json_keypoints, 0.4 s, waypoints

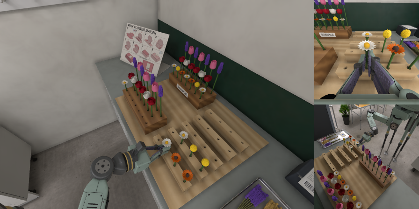R 807 -22 104, 94 1 -34, 1 -100 0, 5. Base. Camera 670 -238 645, 31 60 -74, 88 -48 -2
{"arm": {"points": [694.4, -23.1, 144.2, 807.3, -9.8, 103.7, 807.5, -34.6, 103.7]}, "base": [0.0, 0.0, 0.000]}

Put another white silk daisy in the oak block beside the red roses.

{"arm": {"points": [694.5, -23.0, 192.9, 807.3, -9.6, 152.3, 807.5, -34.7, 152.3]}, "base": [0.1, 0.0, 0.000]}
